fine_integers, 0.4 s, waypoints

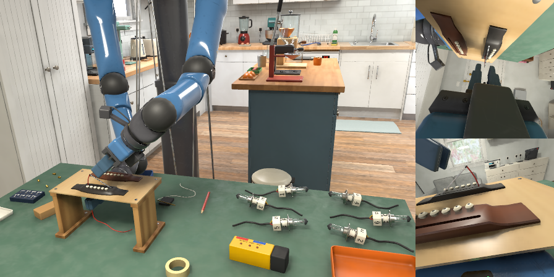R 617 -42 895, 98 -17 -7, -17 -98 0, 0. L 624 5 998, -8 -75 -65, 99 -12 0, 18. Base. Camera 1351 414 1350, -92 -18 -34, -18 98 -3
61676,-4177,89464,22091,-1896,20521,0,62357,538,99767,18245,16202,-8307,1800,0,0,0

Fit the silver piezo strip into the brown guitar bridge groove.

61651,-4167,89718,22044,-1894,20556,40,62400,539,98031,18101,16680,-7949,1800,-12,-4,2
